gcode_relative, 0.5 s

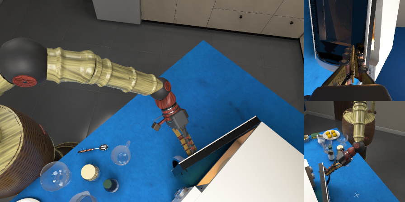R 670 -528 243, -2 -81 -58, 2 -58 81, 0. Camera 426 -555 1058, 28 32 -91, 80 -61 3

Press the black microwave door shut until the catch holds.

G91 G1 X-3.0 Y-55.2 Z-0.7 A0.0 B0.0 C0.0 S0.3
